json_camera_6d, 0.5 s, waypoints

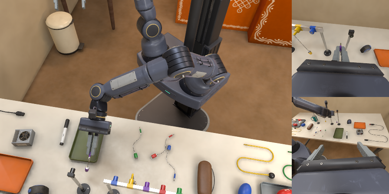R -343 -410 1113, 7 100 -7, -100 6 -3, 110. L -205 204 916, -16 98 -7, -98 -15 10, 6. Camera 1090, 0 -56 -83
{"right": {"position": [-0.343, -0.410, 1.113], "rotation": [0.029, -0.073, -0.997, -0.997, 0.064, -0.034], "gripper": 0.110}, "left": {"position": [-0.205, 0.204, 0.916], "rotation": [-0.088, -0.085, -0.993, -0.983, -0.154, 0.100], "gripper": 0.006}}

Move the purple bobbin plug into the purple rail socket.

{"right": {"position": [-0.342, -0.410, 1.113], "rotation": [0.031, -0.073, -0.997, -0.997, 0.063, -0.036], "gripper": 0.110}, "left": {"position": [-0.015, 0.237, 0.895], "rotation": [-0.088, -0.081, -0.993, -0.984, -0.151, 0.099], "gripper": 0.000}}
